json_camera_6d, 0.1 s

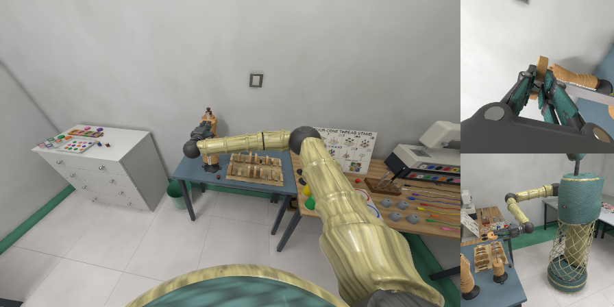R -137 -165 893, 17 -64 75, 0 76 65, 15. Base. Head -10 40. Camera 823, 0 -76 -64
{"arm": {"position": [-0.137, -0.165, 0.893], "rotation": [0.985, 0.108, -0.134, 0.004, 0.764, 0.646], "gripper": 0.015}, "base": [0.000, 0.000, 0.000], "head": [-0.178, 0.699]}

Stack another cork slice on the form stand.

{"arm": {"position": [-0.140, -0.161, 0.898], "rotation": [0.985, 0.106, -0.134, 0.006, 0.765, 0.644], "gripper": 0.000}, "base": [0.000, 0.000, 0.000], "head": [-0.178, 0.699]}
